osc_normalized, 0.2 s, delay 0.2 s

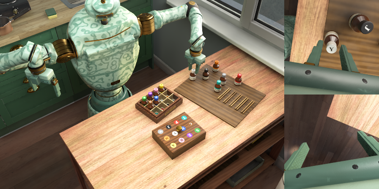R 362 -392 329, -1 1 -100, 74 67 0, 110. L 347 420 84, -1 0 -100, 96 28 -1, 38. Base. Camera 1412 -433 1237, -64 31 -71, 47 88 -4

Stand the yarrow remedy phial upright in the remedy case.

[0.000, 0.000, 0.000, 0.000, 0.000, 0.000, -1.00, 0.002, 0.001, -0.003, 0.000, 0.000, 0.000, 0.79, 0.000, 0.000, 0.000]
